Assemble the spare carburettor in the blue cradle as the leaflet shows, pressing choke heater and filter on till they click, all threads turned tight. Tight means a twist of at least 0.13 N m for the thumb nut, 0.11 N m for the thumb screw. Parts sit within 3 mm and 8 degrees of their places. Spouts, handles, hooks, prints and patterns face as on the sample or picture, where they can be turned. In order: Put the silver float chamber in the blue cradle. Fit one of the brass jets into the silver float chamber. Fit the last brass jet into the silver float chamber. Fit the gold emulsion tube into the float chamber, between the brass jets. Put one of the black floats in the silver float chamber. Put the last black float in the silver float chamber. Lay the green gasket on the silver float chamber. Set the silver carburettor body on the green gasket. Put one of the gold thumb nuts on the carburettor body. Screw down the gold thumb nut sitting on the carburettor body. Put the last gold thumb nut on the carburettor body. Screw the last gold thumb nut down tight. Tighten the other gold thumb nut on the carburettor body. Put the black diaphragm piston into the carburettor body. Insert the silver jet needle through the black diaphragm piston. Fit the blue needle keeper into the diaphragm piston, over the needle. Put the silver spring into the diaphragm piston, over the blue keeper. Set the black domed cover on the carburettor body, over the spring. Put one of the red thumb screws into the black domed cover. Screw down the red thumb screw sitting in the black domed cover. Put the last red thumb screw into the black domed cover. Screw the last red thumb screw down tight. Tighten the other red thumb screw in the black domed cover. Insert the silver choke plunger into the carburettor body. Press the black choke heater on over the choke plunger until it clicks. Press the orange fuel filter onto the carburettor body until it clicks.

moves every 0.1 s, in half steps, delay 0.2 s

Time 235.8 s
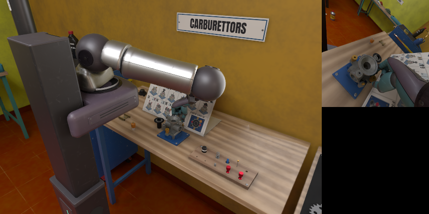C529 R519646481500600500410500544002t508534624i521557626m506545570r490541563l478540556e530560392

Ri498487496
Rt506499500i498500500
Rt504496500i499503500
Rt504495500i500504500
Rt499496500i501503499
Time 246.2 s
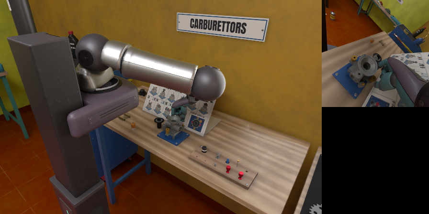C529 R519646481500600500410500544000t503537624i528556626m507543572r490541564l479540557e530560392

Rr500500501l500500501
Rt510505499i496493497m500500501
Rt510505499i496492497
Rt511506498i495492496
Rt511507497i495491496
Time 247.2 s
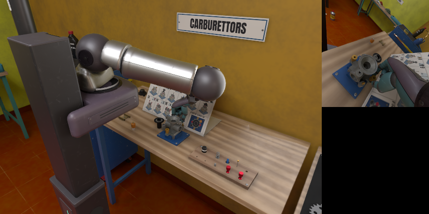C529 R519646481500600500410500544002t511534624i516559625m507543573r490540565l479540559e530560392

Rt504494500i499506500
Rt500496500i501504500
Rt493499500i506501500
R498500500t488503500i511497500
Rt487507500i512494500
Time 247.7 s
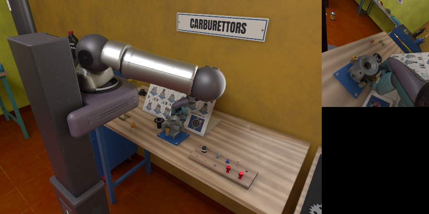C529 R519646480500600500410500544011t513528624i517565626m507544573r490540566l479540559e530560392

Rt493508500i507493500
Rt501509499i500491498
Rt508511499i495488497
Rt510511498i494487496
Rt510506499i495493498
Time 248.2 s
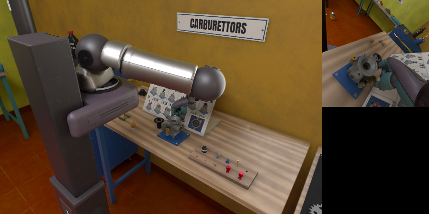C529 R519646481500600500410500544000t504538624i527555625m507544573r490540566l479540559e530560392

Rt510506499
Ri496493497
Rt511507498i496492496
Rt511507497i496491496
Rt512508497i496491496
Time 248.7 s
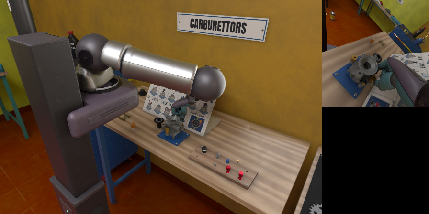C529 R519646481500600500410500544000t506538624i523557626m507544573r490540566l479540559e530560392

Rt511510496i496490496
Rt511511496
hold
Rt504497500i499503500
Rt503494500i499506500
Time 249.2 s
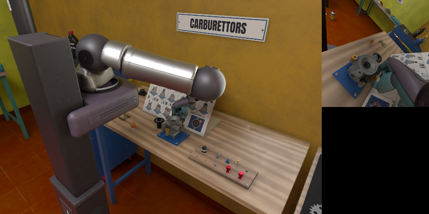C529 R519646481500600500410500544003t513534624i516559625m507544573r490540566l479540559e530560392

Rt502495500i500506500
Rt496498500i504503500
Rt490502500i510499500
Rt487505500i512495500
Rt490507500i509493500
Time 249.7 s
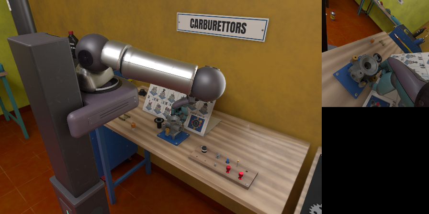C529 R519646480500600500410500544010t510529624i520564625m507544573r490540566l479540559e530560392

Rt498508500i503492499
Rt506511499i497489498
Rt510512498i494487496
Rt511507500i495492498
Rt510505500
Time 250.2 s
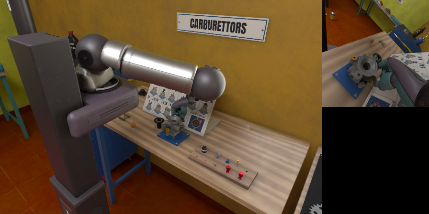C529 R519646481500600500410500544000t504539624i527554625m507544573r490540566l479540559e530560392

Rt510505499i495493497
Rt510506498i495492496
Rt511507497i495492496
Rt511508497i496491496
Rt511510496i496490496
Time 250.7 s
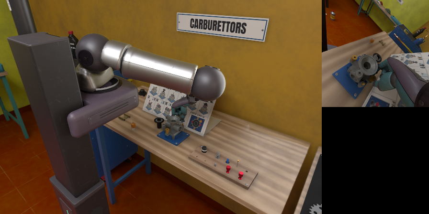C529 R519646481500600500410500544000t507536624i522558626m507544573r490540566l479540559e530560392

hold
Rt510512496
Rt505498500i499502500
Rt504496500i499505500
Rt503495500i499506500
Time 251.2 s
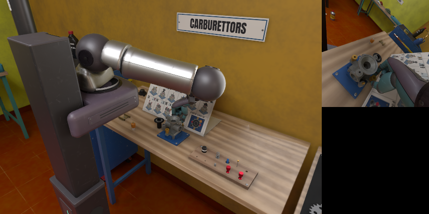C529 R519646481500600500410500544003t512533624i516559625m507544573r490540566l479540559e530560392

Rt499497500i502504500
Rt492500500i508501500
Rt487504500i512496500
Rt487507500i511494500
Rt494508500i505493500
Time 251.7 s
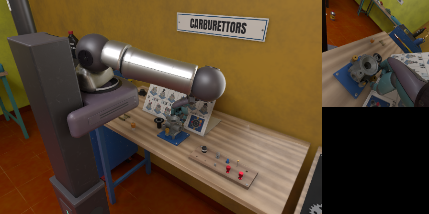C529 R519646480500600500410500544010t510529624i521564625m507544573r490540566l479540559e530560392

Rt503509499i498491498
Rt509511499i494487497
Rt510511498i494488496
Rt510506500i496493498
Rt511505499
